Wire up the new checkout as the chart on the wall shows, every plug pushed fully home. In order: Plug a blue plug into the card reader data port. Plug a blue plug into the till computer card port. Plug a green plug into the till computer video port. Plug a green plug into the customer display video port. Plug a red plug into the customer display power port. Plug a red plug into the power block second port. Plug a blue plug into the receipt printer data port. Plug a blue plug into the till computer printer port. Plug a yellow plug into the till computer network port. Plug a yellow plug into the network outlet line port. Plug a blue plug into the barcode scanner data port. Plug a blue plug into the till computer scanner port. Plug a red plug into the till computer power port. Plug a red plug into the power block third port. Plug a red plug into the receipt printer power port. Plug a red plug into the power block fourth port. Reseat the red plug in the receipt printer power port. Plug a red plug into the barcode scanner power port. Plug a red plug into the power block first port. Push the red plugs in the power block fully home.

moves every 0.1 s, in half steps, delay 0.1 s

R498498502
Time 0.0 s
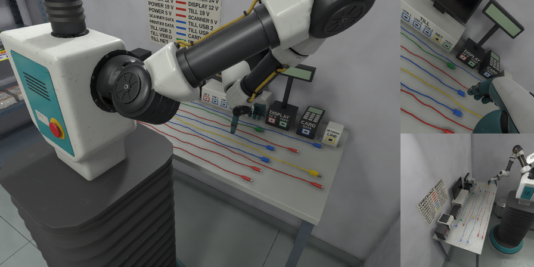C536 R540624435500600500561500579096t515488623i521606624m504606625r487607622l472604602e548518363

Rm500498500
Ri498500500m500481499r500489501l500498501
Ri496500500m500456485r500458494l502476507
Ri495500500m502446462r502437467l506446496
Rm502461457r503451448l507440468
Ri498500500m502484471l505464455
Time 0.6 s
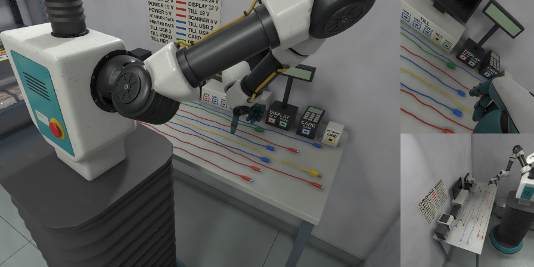C536 R540624435500600500561500579075t515488623i516605624m505551598r489548601l476560605e548518363

Rl501491466
Rm500499494l500501485
Rm500500495r500501495
R496492501l500500497
R496484501e501492492
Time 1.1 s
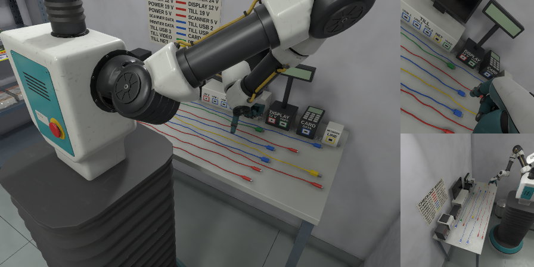C536 R540624435500600500561500579072t515488623i515606624m506543575r490540568l479539561e548518363

R496478501e503484494
R498482502e505486497
hold
hold
hold
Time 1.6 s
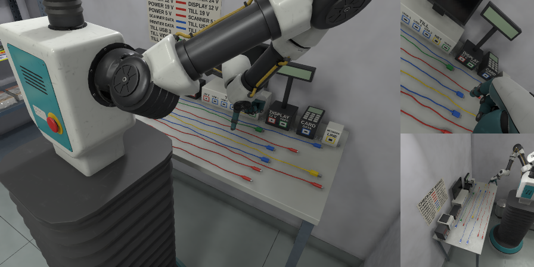C536 R539621435500600500561500579072t515488623i515606624m506544574r490540566l478539559e548515364

hold
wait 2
R498496502
R502494502500498498500
R505492505503496496500
R511490506503494494500
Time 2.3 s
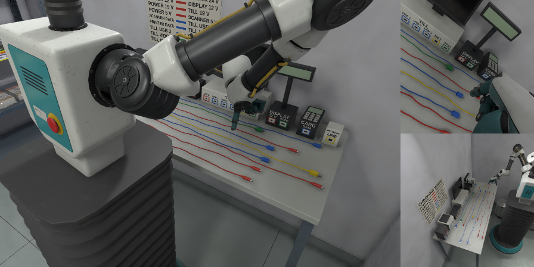C536 R540621435500600500561500580072t515488623i515606624m506544574r490540566l478539559e548515363

R517486509503492494500
R521484510505490493500
R525482510506488491500
R529480509506486489500
R535476510506484487500
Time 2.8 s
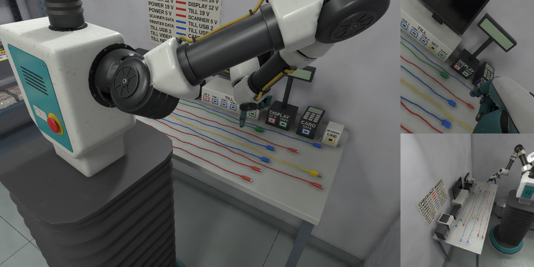C536 R546617437506600504554493584072t515488623i515606624m506544574r490540566l478539559e549518357

R541474509509482485500
R545474508509482481500
R550474505508482477500
R555472502508482475500
R559472500509482473500
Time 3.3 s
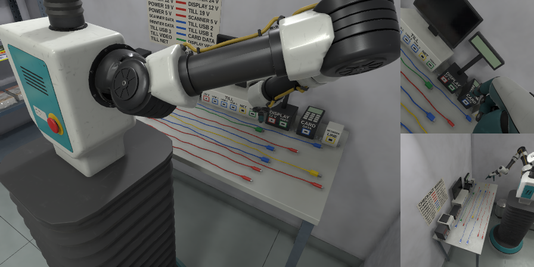C536 R560611439523596514535478591072t515488623i515606624m506544574r490540566l478539559e551529341

R562472497507482471500
R564474493506484468500
R567476488506484467500
R570480484506486465500
R571482480505488462500
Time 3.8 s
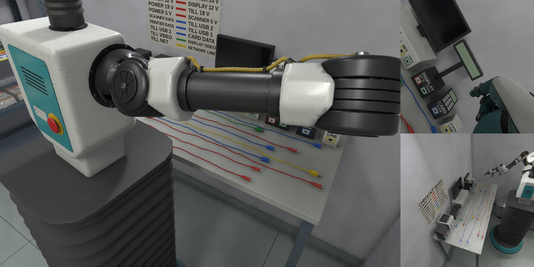C536 R578604437546586524514466593072t515488623i515606624m506544574r490540566l478539559e550546326

R571484476503490460500
R572490472501494460500
R573494468499500459500
R573498464499506461500
R572500462498510465500e468612484
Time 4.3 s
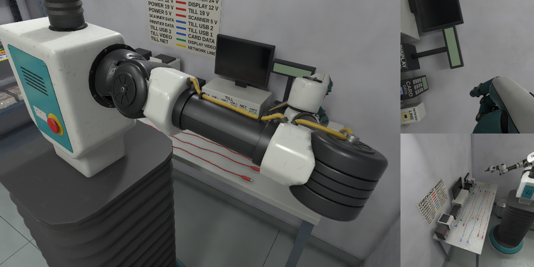C536 R597602430569567527499464593072t515488623i515606624m506544574r490540566l478539559e546565318

R570506460499516471500e467616494
R566512459498522477500e466612506
R562520458497526481500
R555526463496528487500
R546534468495528493500
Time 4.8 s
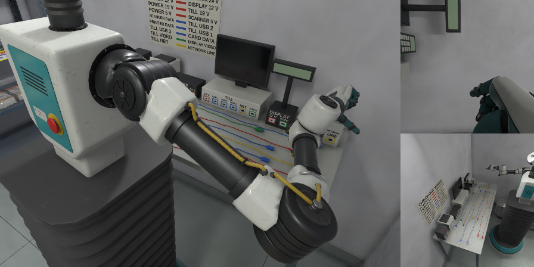C536 R615605418585552512508466594072t515488623i515606624m506544574r490540566l478539559e539591317

R534540478494526499500
R525548484491526503500
R517552495491522506500
R507554505490518508500
R499556516490514510500
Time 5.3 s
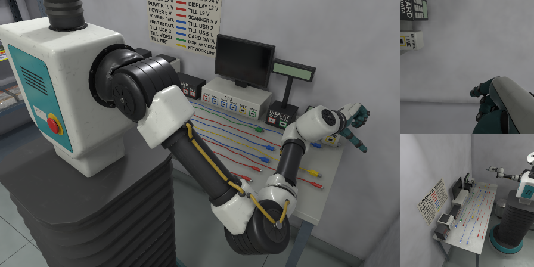C536 R623618412584554489529473592072t515488623i515606624m506544574r490540566l478539559e529618335

R490554525490510512500
R484552534489506514500
R479548541491502515500
R476544546491500515500
R471538550491496515500
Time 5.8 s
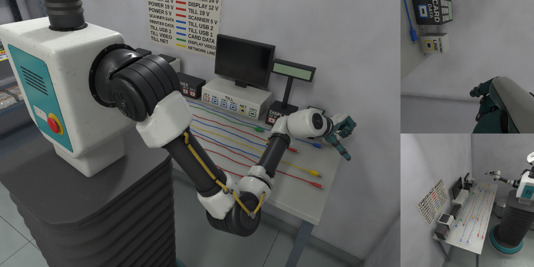C536 R619633421576562480536485592072t515488623i515606624m506544574r490540566l478539559e522629355

R469534551492494513500
R469528551492494513500
R469522549492494511500
R469516547494492511500
R470514543494492509500
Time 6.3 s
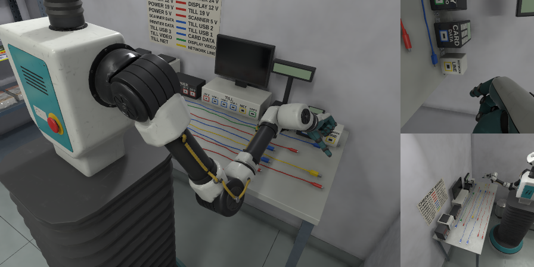C536 R612640433570568479533495594072t515488623i515606624m506544574r490540566l478539559e517633368

R473508538497492508500
R476506532497494506500
R479504527497496506500
R484502520497496504500
R490498512
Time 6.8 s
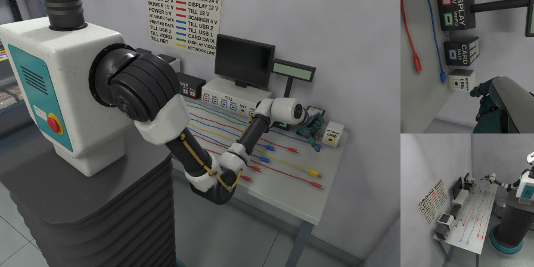C536 R606643441567572481528500596072t515488623i515606624m506544574r490540566l478539559e513633378

R495496505
hold
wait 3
R496496499
R494494499
R494492499
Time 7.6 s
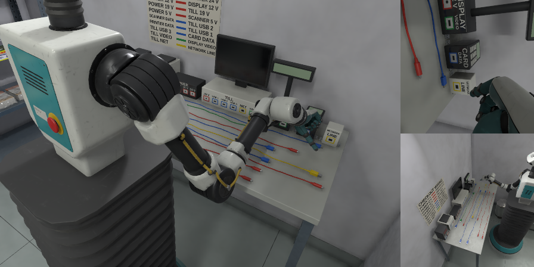C536 R605643442567572481527500596072t515488623i515606624m506544574r490540566l478539559e512633379

hold
hold
hold
R498534500t500510502i500490502
R498570502t500512502i500489502
R496588499500500502500t500514501i500487501
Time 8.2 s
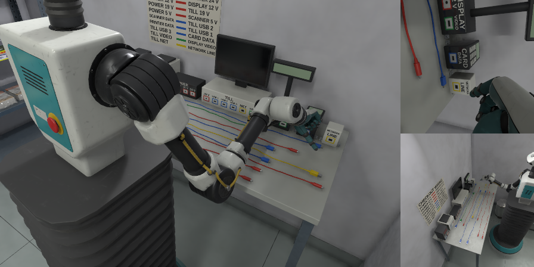C536 R605645442567572481527500596067t515490624i515602625m506544574r490540566l478539559e512634379

R496574499t500510500i500489500
R496542499t500508499i500490499
R496514499t500509499i500490499
Rt500510500i500488500
Rt500511500i500488500
